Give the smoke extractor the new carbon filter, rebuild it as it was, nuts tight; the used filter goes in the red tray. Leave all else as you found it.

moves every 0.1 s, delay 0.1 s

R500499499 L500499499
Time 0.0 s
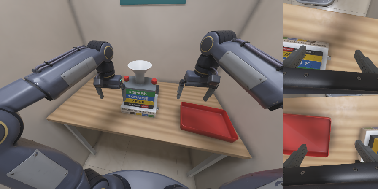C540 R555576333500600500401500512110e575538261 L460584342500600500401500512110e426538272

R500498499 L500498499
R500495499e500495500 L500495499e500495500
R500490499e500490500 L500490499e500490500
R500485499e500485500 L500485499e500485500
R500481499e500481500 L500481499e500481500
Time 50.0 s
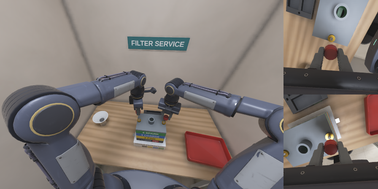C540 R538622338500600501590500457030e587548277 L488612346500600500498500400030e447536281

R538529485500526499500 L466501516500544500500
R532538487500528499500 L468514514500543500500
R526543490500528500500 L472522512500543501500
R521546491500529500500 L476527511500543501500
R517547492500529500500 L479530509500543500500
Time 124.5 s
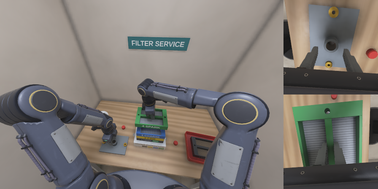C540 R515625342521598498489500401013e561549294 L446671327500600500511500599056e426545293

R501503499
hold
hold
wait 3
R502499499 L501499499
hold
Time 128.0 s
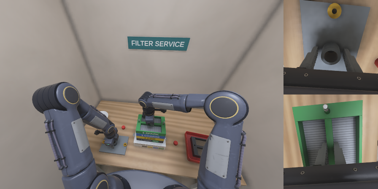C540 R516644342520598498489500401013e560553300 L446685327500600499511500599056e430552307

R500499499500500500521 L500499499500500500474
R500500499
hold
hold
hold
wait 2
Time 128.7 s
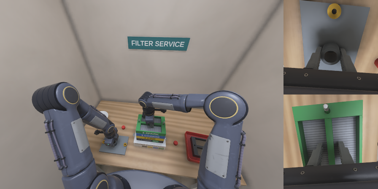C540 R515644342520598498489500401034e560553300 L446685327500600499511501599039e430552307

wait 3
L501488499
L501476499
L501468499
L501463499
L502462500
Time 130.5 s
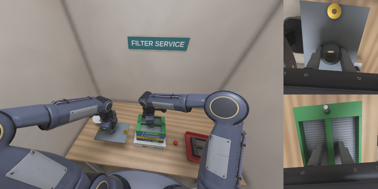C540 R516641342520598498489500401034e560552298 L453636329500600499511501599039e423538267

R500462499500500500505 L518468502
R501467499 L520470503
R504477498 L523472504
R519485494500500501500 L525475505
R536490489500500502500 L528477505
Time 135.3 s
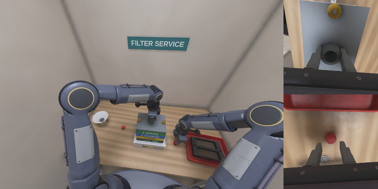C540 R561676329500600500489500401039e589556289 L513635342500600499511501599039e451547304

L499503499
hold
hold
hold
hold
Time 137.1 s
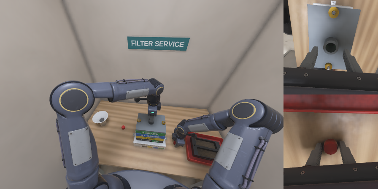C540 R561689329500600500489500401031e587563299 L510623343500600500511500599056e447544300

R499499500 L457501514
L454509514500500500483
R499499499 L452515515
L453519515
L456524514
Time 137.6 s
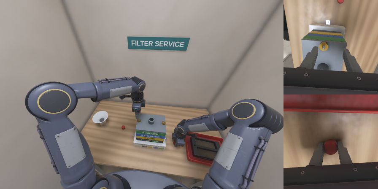C540 R561688329500600500489500401030e587563299 L486628351500600499511501599056e436544297

L457529514
L461532513
L465535511
L468540510
L473542509
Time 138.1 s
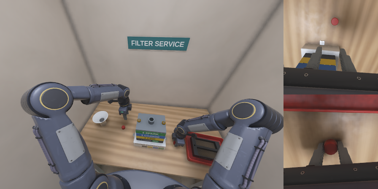C540 R561688329500600500489500401030e588563298 L466647358500600499511501599039e430548301

L477546506
L482546505
L488543503501500500500
L493538501
L497528500
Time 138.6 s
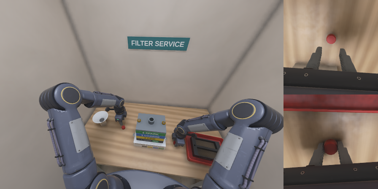C540 R561688329500600500489500401030e588563298 L457671361500600500511500599039e429557313

L499516500
L500508499
hold
hold
hold
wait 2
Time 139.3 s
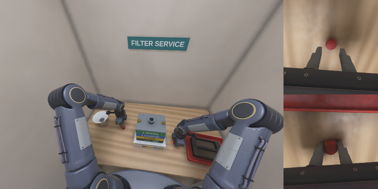C540 R561688329500600500489500401030e587563298 L457676361500600500511500599039e430559315

L501499500
hold
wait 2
L500510498
L499521498
L499525499
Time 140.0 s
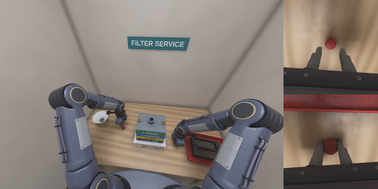C540 R561688329500600500489500401030e587563298 L457679361500600500511500599039e430562318

L499523500
L500516499
L500509499
L500503499
hold
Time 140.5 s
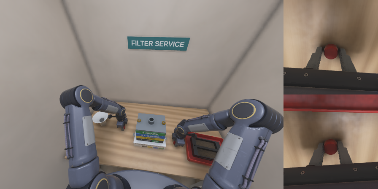C540 R561688329500600500489500401030e587563298 L457688361500600500511500599039e432566322

L500499499500500500480
hold
L500500499
hold
hold
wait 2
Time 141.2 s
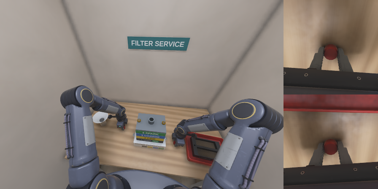C540 R561688329500600500489500401030e587563298 L457688361500600500511500599029e432566322

hold
R500489499 L500486499
R500477499500499500500 L500473499500497500500
R499464499500491500500 L501464498500481500500
R498457500500482500500 L502461498500464500500
R498453500500475500500 L503464499500457500500
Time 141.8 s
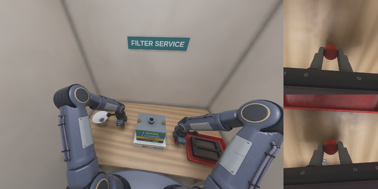C540 R561677329500600500498500400030e590555288 L457677361500600500492500600029e432557314

R496451501500469500500 L503468498500455500500
R493452502500467500500 L503471498500456500500
R491453502500466500500 L504471497500456500500
R489453503500466500500 L505471497500456500500
R485454505500467500500 L506472496500457500500
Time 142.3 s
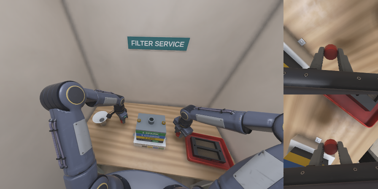C540 R558651331500600500554500416030e590548273 L459660360500600501420500560029e438548304

R481455507500466500500 L508471496500455500500
R476458508500465500500 L509472495500455500500
R470463510500465500500 L510472494500455500500
R466471512500468500500 L511473494500456500500
R463482513500475500500 L513475493500456500500
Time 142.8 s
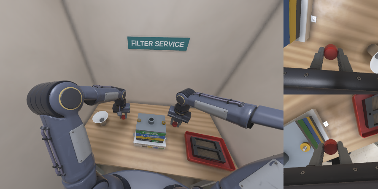C540 R545629335500600500594500465030e587547275 L464644358500600501402500481029e443542295

R463493512500482500500 L514476492500455500500
R477505507500491500500 L515477492500455500500
R492511502 L518478491500455500500
R500512499 L520479489500455500500
R501509499 L521482488500455500500
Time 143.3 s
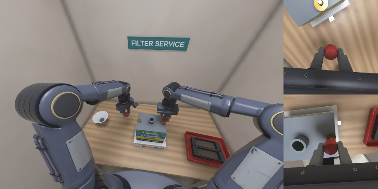C540 R533629340500600500599500487030e585551284 L473632354499600500449500414029e448538287

L522485488500455500500
L525488487500455500500
L533491484501456500500
L538496481501459500500
L525505487500475500500
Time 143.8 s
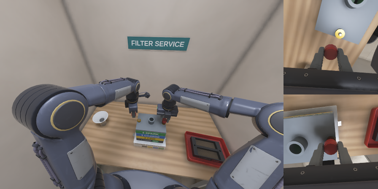C540 R533630340500600500599500487030e585551285 L488625347499600501528501404029e457537281

L510511495
L500512499
R499500499500499500500 L498509499
L499505499
hold
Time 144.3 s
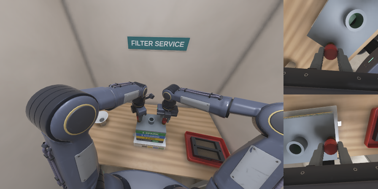C540 R533631340500600500599500487030e585551285 L492630344499600500543500410029e460537282

hold
hold
R500501499 L499501499500499499500
R500503500 L499502499501499498500
R500504500 L499504499
R500504499 L499505499
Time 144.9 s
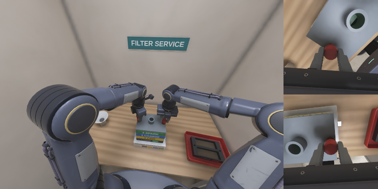C540 R533632340500600500599500488030e585551286 L492632345501600501543500410029e459537282

R500504499 L500504499
R499503499500504500500 L500502499500504500500
R499501499500525500500 L500500499500525500500
R499499499501548500500 L500500499500548500500
R499499499501558500500 L500500499500559500500
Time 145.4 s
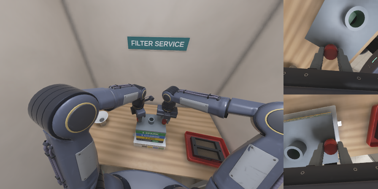C540 R533633340500600500593500462030e583550285 L492633345501600500519500402029e457538285

R499499499500558500500 L500500499500559500500
R499499499500561500500e492495497 L500500499500561500500
R499499499500560500500 L500500499500560500500
R499499499500560500500 L500500499500560500500
R499499499500560500500 L500500499500560500500
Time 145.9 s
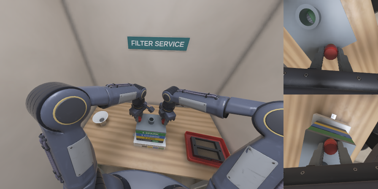C540 R533633340500600500507500400030e578546282 L492633345500600499420500440029e451539289

R499499499500559500500 L500500499500559500500
R499499498500560500500 L500500499500560500500
R499499498500560500500 L500500499500560500500
R499499498500559500500 L500500499500559500500
R499499498500560500500 L500500499500560500500
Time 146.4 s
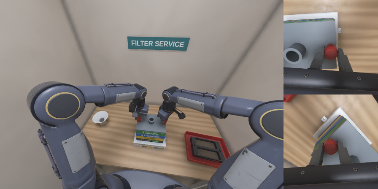C540 R533633340500600500413500450030e572543279 L493633345500600499411500546029e445541292

R499499498500560500500 L500500499500560500500
R499499498500560500500 L500500499500559500500
R499499498500560500500 L500500499500560500500
R499499498500561501500 L500500499500561500500
R499499498500560501500 L500500499500560500500
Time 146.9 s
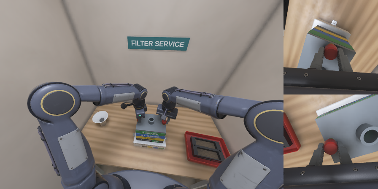C540 R533634340500600500417500556030e567541277 L493633345499600500503500600029e440543296

R499499498500560500500 L500500499500561500500
R499499498500560500500 L500500499500560500500
R499499499500561501500 L500500499500561500500
R499499499500559501500 L500500499500559500500
R499499499500549500500 L500500499500549500500
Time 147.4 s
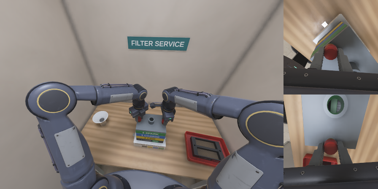C540 R533634340500600500516500599030e561539276 L493633344500600501592500540029e436545299

R499499499500539500510e496499499 L500500499500539500510
R499499499501524500509 L500500499500524500500
R499499499500510500500 L500500499500510500500
hold
hold
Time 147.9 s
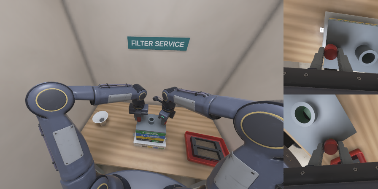C540 R533633340500600500561500579040e560539276 L493633344500600501600500492029e434546301

hold
hold
hold
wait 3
R500500498
hold
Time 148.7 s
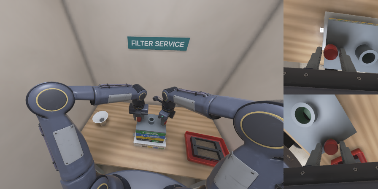C540 R533634340500600500561500579039e560539275 L493634344500600501600500492039e434546301

hold
hold
R501499499501475500500 L500499499500475500500
R501499499501450500500 L500499499500450500500
R500500499500442500500 L500499499500442500500
R500500499500441500500 L500500499500441500500
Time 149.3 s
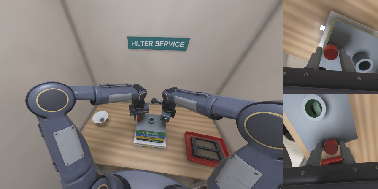C540 R533634340500600501517499598039e563539276 L493633344500600501592500539039e436545299

R500499499500440500500 L500499499500440500500
R500499498500441500500 L500499499500441500500
R500499499500440500500 L500499499500440500500
R500499499500440500500 L500499499500440500500
R500499499500441499500 L500499499500441500500
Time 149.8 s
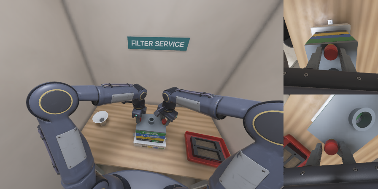C540 R533633340500600500419499558039e568541278 L493633344500600500505500600039e441542295

R500500499500440499500 L500500499500440500500
R500500499500440500500 L500500499500440500500
R500499499500441500500 L500499499500441500500
R499499499500440500500 L500499499500441500500
R499499499500440500500 L500500499500440500500
